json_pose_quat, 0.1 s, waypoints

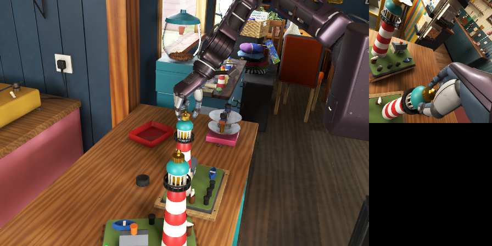R 461 -23 276, -1 -2 -100, 69 73 -2, 19, tips 13 17 104, 13 62 105, 5 36 61, -8 34 53, -18 32 48. Base. Camera 256 769 652, 23 -87 -44, -96 -28 5
{"arm": {"position": [0.461, -0.023, 0.276], "rotation": [0.001, 0.369, 0.929, -0.009], "gripper": 0.019, "thumb": [0.013, 0.017, 0.104], "index": [0.013, 0.062, 0.105], "middle": [0.005, 0.036, 0.061], "ring": [-0.008, 0.034, 0.053], "little": [-0.018, 0.032, 0.048]}, "base": [0.000, 0.000, 0.000]}

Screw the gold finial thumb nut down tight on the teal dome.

{"arm": {"position": [0.463, -0.023, 0.277], "rotation": [0.001, 0.290, 0.957, -0.004], "thumb": [0.014, 0.018, 0.104], "middle": [0.005, 0.037, 0.061]}, "base": [0.001, 0.000, 0.000]}
